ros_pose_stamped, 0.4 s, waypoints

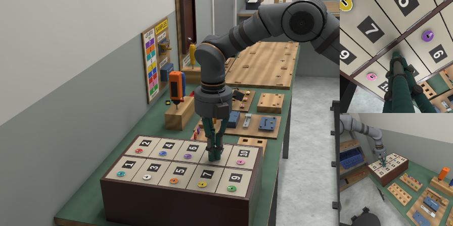R 561 104 150, 1 0 -100, 100 8 1, 7. Base. Camera 315 1106 755, 31 -85 -41, -95 -32 -6
pose: {position: {x: 0.5609, y: 0.1040, z: 0.1501}, orientation: {x: 0.679, y: 0.734, z: 0.005, w: 0.003}}
gripper: {position: 0.0067}
base: {forward: 0.0000, left: 0.0000, turn_left: 0.000}

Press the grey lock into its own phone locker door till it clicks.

pose: {position: {x: 0.5611, y: 0.1031, z: 0.1490}, orientation: {x: 0.682, y: 0.731, z: 0.001, w: -0.005}}
gripper: {position: 0.0084}
base: {forward: 0.0000, left: -0.0001, turn_left: 0.000}
